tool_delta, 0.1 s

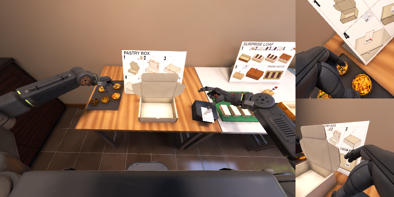R 300 417 315, -78 62 -4, -25 -26 93, 81, tips 13 -11 103, 20 89 104, 5 90 105, -8 34 56, -18 33 50. L -241 469 442, 16 99 -3, -28 2 -96, 40, tips 13 -4 105, 13 -77 107, 5 -37 62, -8 -34 55, -18 -33 50. Base. Head 0 53. Camera 586, 0 80 61, 100 0 0

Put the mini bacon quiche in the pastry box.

R501500500t500500500r500500500l500500500 L491491538498498499507t500506499i500497498m500500501r500501501l501500500 B500500500
